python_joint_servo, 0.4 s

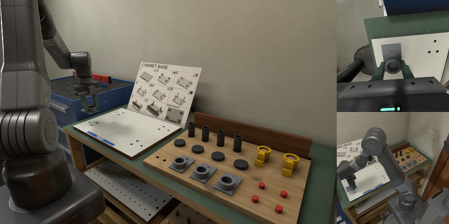R joints -51 36 93 0 51 -40, 402 317 105, 0 0 -100, 100 1 0, 43. Torso joints 493. Base. Camera -50 -575 443, 69 61 -37, 65 -76 -4
arm.servo_j([-0.887, 0.622, 1.622, -0.001, 0.895, -0.695])
arm.gripper.move(0.043)
torso.move(0.493)
base.move(0.000, 0.000, 0.000)

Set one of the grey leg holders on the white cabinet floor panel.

arm.servo_j([-0.887, 0.651, 1.632, -0.001, 0.857, -0.694])
arm.gripper.move(0.033)
